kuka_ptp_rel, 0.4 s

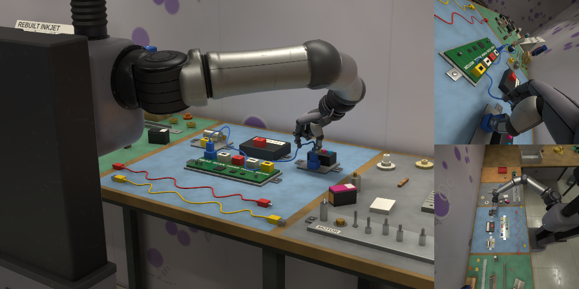R joints 99 50 56 72 -26 -51 -92, 555 -186 63, 9 11 -99, 15 98 12, 23, tips 13 15 104, 13 64 105, 5 37 65, -8 33 56. Torso joints 773. Base. Camera -834 -946 611, 76 57 -32, 59 -81 -3

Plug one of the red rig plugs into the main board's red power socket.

PTP_REL {A1 10.69, A2 3.91, A3 -6.91, A4 24.58, A5 -3.96, A6 20.01, A7 29.56}
GRIP(23.3)
SET_middle({middle_x -0.1, middle_y -0.2, middle_z -2.1})
